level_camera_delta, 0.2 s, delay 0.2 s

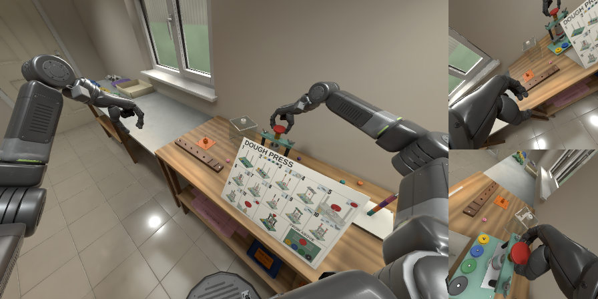R 254 390 573, 0 100 2, -63 -1 77, 46, tips 12 15 124, 24 76 125, 5 77 124, -10 43 56, -22 41 51. L -323 299 445, 0 100 1, -64 1 -77, 27, tips 15 -26 125, 24 -68 125, 6 -68 125, -10 -40 66, -21 -39 59. Base. Head -15 42. Camera 639, 0 67 74, 100 0 0

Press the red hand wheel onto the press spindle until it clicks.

R501502503500500500485t507548482i498475493m500476492r500500500l500500500 L501501504500500500499t500500500r500500500l500500499 B500500500
